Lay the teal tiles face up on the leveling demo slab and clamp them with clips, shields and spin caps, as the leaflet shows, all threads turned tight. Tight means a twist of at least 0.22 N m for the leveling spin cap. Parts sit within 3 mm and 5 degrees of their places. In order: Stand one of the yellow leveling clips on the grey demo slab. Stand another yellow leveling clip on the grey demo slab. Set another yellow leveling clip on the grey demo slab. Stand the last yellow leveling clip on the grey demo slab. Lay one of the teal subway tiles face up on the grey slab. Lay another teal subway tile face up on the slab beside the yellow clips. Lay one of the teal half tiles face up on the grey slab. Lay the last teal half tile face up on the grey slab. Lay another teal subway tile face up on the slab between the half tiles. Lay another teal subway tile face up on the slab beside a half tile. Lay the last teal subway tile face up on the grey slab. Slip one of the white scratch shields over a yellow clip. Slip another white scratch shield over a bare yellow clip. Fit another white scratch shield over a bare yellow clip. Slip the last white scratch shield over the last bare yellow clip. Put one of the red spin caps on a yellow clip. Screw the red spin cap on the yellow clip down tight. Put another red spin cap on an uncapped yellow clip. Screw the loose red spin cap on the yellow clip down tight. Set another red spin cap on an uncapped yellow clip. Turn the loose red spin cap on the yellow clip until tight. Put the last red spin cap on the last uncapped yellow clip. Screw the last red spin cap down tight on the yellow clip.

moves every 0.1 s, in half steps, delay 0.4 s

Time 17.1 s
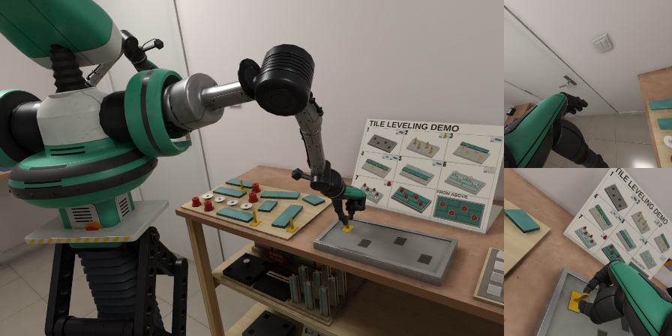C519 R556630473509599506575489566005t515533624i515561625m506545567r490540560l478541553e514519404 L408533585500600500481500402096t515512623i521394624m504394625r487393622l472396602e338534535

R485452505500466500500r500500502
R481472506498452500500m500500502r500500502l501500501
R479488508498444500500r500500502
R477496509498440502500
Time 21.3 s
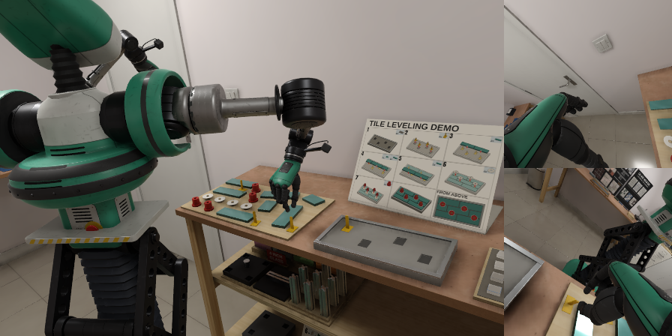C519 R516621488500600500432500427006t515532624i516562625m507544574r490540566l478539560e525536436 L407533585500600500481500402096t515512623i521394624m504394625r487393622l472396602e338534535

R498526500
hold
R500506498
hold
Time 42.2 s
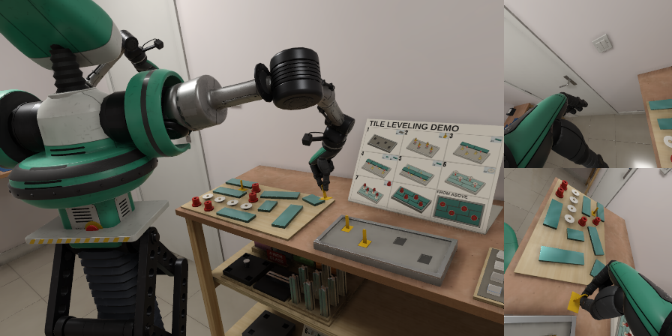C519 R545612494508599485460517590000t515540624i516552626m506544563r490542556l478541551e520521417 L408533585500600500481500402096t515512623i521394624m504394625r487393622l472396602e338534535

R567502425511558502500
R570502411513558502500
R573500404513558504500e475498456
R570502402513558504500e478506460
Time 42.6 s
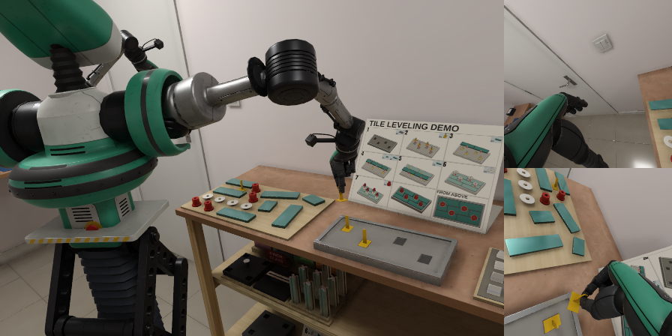C519 R557612487503599485501515599000t515540624i516552626m506544563r490542556l478541551e518517413 L408533585500600500481500402096t515512623i521394624m504394625r487393622l472396602e338534535

R570502402513558504500e481510465
R569504405513556504500
R558510421511546502500
R541522441506534501500
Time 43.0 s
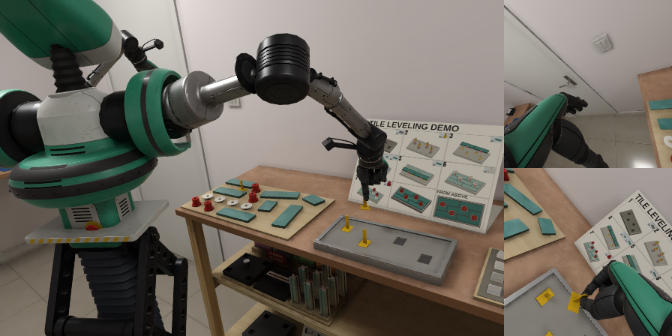C519 R571612469496600495541507591000t515540624i516552626m506544563r490542556l478541551e513515405 L407533585501600500481500402096t515512623i521394624m504394625r487393622l472396602e338534535

R522538469502518500500
R508550490
R500556502500500498500
R500550500499500496500
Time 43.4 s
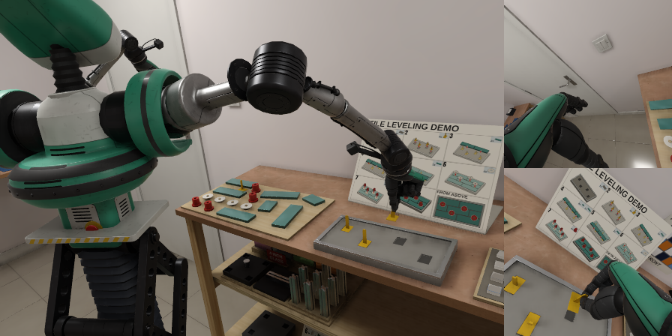C519 R583614451494600505570501571000t515540624i516552626m506544563r490542556l478541551e510518399 L407533585501600500481500402096t515512623i521394624m504394625r487393622l472396602e338534535

R500530500
Ri502489496m500501500r500501500l500501499
hold
hold
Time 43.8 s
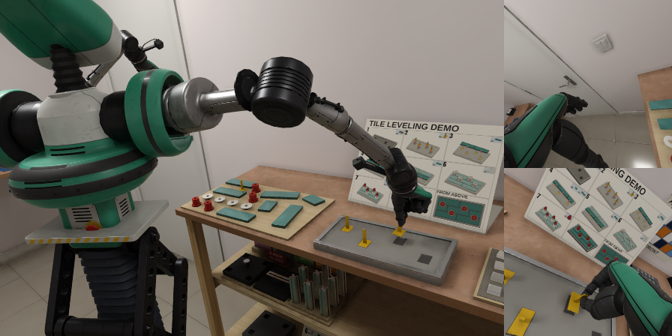C519 R585624449494600506574500567000t515540624i516552626m506544563r490542556l478541551e512524400 L408533585501600500481500402096t515512623i521394624m504394625r487393622l472396602e338534535

R498502500
R496506499500502500500
R496508499
R500506498
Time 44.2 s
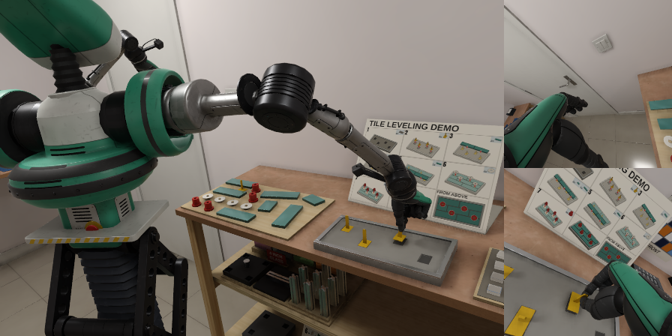C519 R585627449496600506574499567000t515540624i517552626m506545563r490543556l478542551e512526400 L407533585500600500481500402096t515512623i521394624m504394625r487393622l472396602e338534535

R500504500
R500504500
R502502502
R504500501
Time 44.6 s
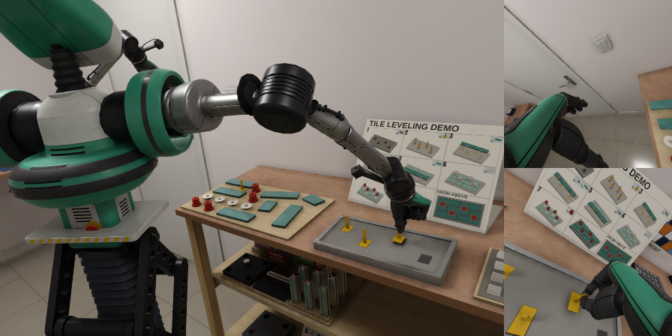C519 R585628448496600506575499566000t515540624i517552626m506545563r490543556l478542551e512527400 L408533585500600500481500402096t515512623i521394624m504394625r487393622l472396602e338534535

R504500501
R504500499
R500500500501500494500
R496502499502500487500
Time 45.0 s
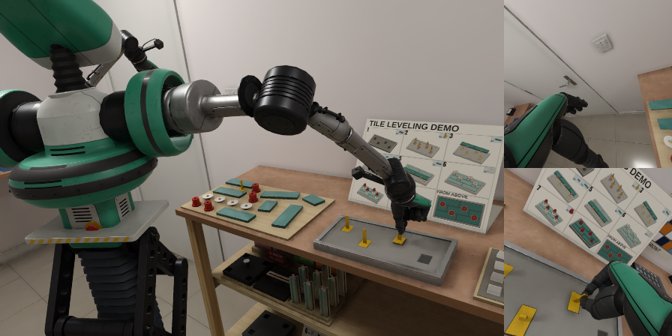C519 R585629449496600506575499567000t515540624i517552626m506545563r490543556l478542551e512528401 L408533585500600500481500402096t515512623i521394624m504394625r487393622l472396602e338534535

R492504500501500484500
R490504500499500486500
R492502500500500492500
hold
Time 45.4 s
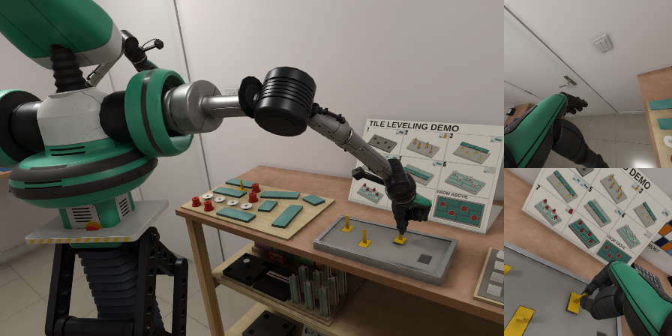C519 R586629449498600506575497567000t515540624i517552626m506545563r490543556l478542551e512528401 L408533585500600500481500402096t515512623i521394624m504394625r487393622l472396602e338534535

hold
Rt502509497i501492497
Rt501503499i501497499
Rt500499500i500501500
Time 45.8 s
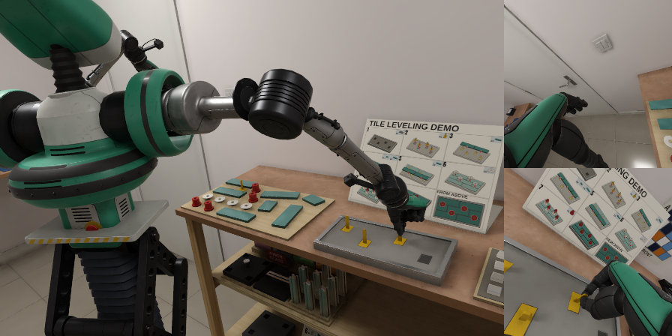C519 R584630449506600506574491567000t515540624i517552626m506545563r490543556l478542551e510528398 L407533585500600500481500402096t515512623i521394624m504394625r487393622l472396602e338534535

Ri500501500
Rt500498500i500502500
Rt500498500i499502500
Rt500494500i499507500m500499502r500499501l500499501
Rm500501504r500499504
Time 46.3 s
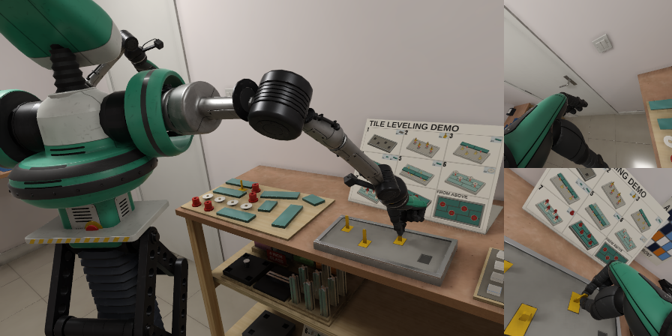C519 R584630449506600506574491567000t515539624i517553626m506545563r490543556l478542551e510529397 L408533585500600500481500402096t515512623i521394624m504394625r487393622l472396602e338534535

Rt500497500m500499506l501498505
Rm500500503r500499507l501499504
R500494500t501499500m500497505r500499505l501499506
R500470500m500499505r500499505
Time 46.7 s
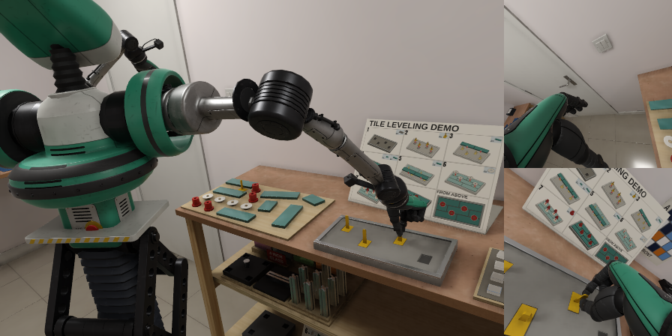C519 R584630449506600506574491567000t515536624i516556626m506545563r490543556l478542551e510529397 L408533585500600500481500402096t515512623i521394624m504394625r487393622l472396602e338534535

R495444503500498500500r500500502l500499504
R475442525498486500500r500500502l500500502
R451458553498474500500m500501502
R434478576498464500500e498484502
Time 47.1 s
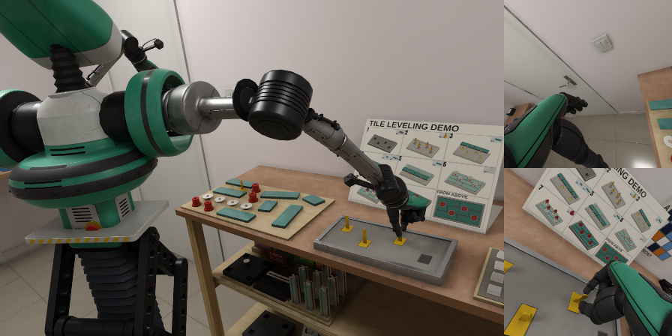C519 R584629449506600506574491567005t515533624i516561626m506544569r490541563l478540556e510529397 L408533585500600500481500402096t515512623i521394624m504394625r487393622l472396602e338534535

R425490586498458500500m500500501e503496505
R422496591498456502500e509500513
R422498589498456502500e514500520
R420498589498456502500e517502523
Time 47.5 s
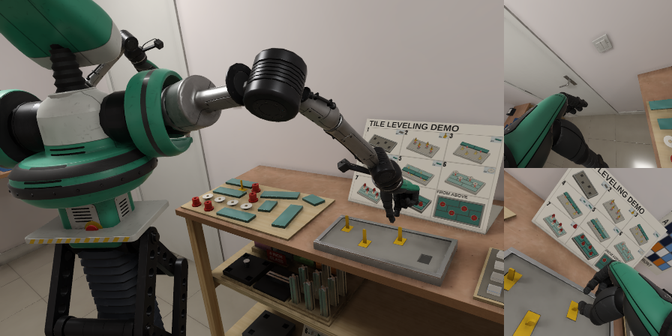C519 R580619454506600506568492573005t515532624i516561626m506543573r490541566l478539559e509519397 L407533585500600500481500402096t515512623i521394624m504394625r487393622l472396602e338534535

R420496589498456500500e520502531
R420496589498458500500e524502538
R420498591498458500500e527508545
R420498591498460502500
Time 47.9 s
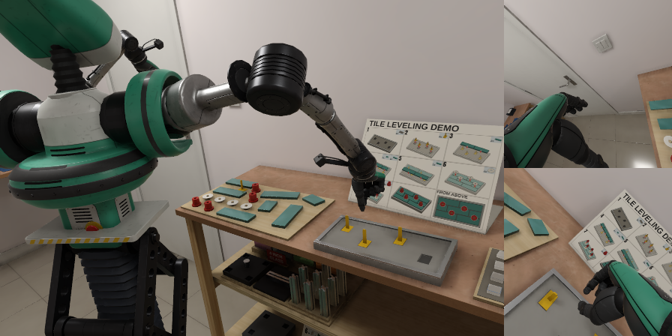C519 R564618472503600506543494590005t515532624i516561626m506544574r490541566l478539559e510518400 L408533585500600500481500402096t515512623i521394624m504394625r487393622l472396602e338534535

R420500591498462502500
R422498591498462500500
R422498591500462500500
R420498591500464500500
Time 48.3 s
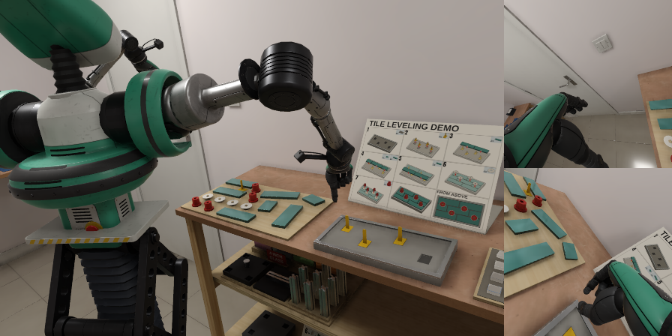C519 R549618490502600505515495599005t515532624i516561626m506543574r490541566l478539559e515518407 L407533585500600500481500402096t515512623i521394624m504394625r487393622l472396602e338534535

R420498591500464500500
R422498591498464498500
R422498591498466500500
R422498591500470500500
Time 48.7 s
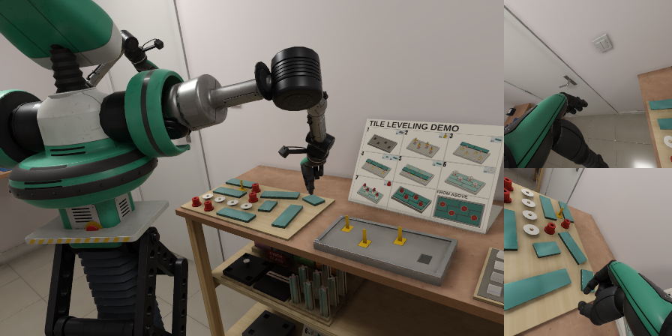C519 R533618509500600503487497599005t515532624i516561626m506543574r490541566l478539559e521522419 L408533585500600500481500402096t515512623i521394624m504394625r487393622l472396602e338534535

R422498591500472500500
R422498591500474498500
R422500591500476498500e487552590
R422500591500480500500e480546596
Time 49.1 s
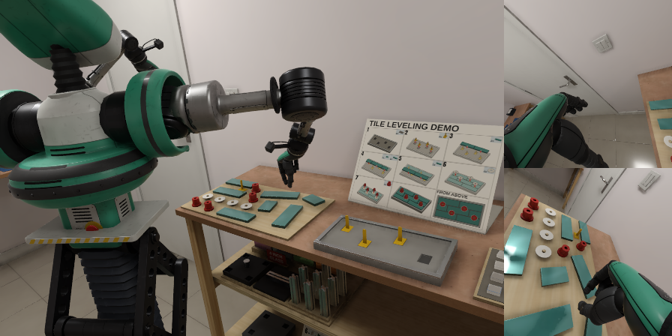C519 R517618528500600501463499593005t515532624i516561626m506543574r490541566l478539559e524532432 L408533585500600500481500402096t515512623i521394624m504394625r487393622l472396602e338534535

R423500593500482500500e473540597
R422504591500484500500
R425500593502484498500
R424502591502486498500
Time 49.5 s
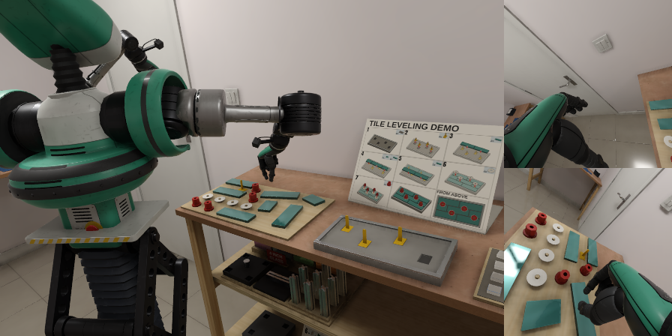C519 R501618547500600500446499584005t515532624i516561626m506543574r490541566l478539559e524545449 L408533585500600500481500402096t515512623i521394624m504394625r487393622l472396602e338534535

R427502586502486500500
R444510564500490500500
R464516542500494500500
R484514520
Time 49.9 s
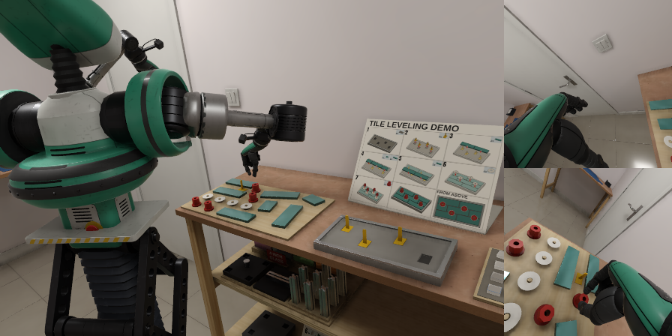C519 R486619566500600500436500577005t515532624i516561626m506543574r490541566l478539559e517553469 L408533585500600500481500402096t515512623i521394624m504394625r487393622l472396602e338534535

hold
hold
R502500498502500500500
hold
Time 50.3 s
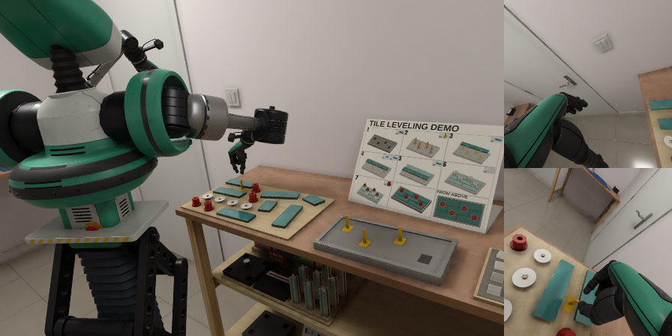C519 R474621580500600499430501572005t515532624i516561626m506543574r490541566l478539559e506557484 L407533585500600500481500402096t515512623i521394624m504394625r487393622l472396602e338534535

R500504500
R504518501
R509532502
R509538502
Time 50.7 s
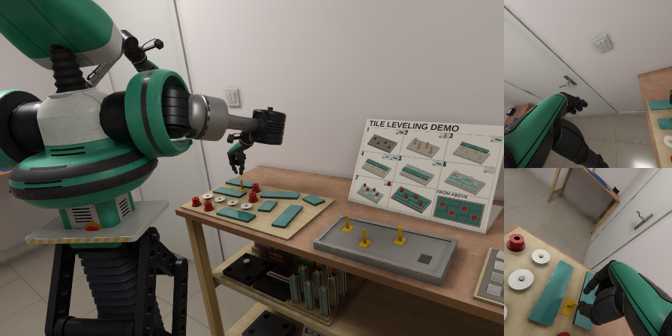C519 R474621581500600500430500572005t515532624i516561626m506543574r490541566l478539559e505557485 L408533585500600500481500402096t515512623i521394624m504394625r487393622l472396602e338534535

R507536503
R502532502502500500500
R502528502
R502516500
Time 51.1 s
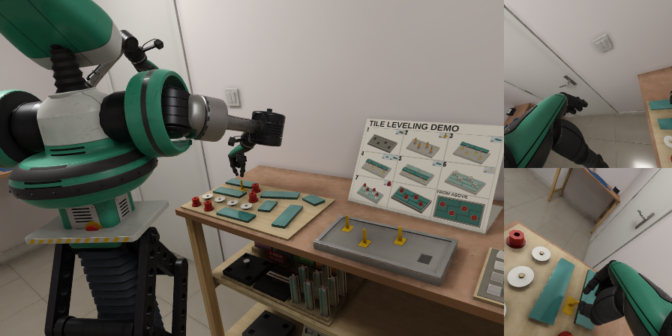C519 R474625581500600500430500571005t515532624i516561626m506543574r490541566l478539559e504559486 L407533585500600500481500402096t515512623i521394624m504394625r487393622l472396602e338534535

hold
hold
Rt500502500i501495499
Rt500504500i501493499
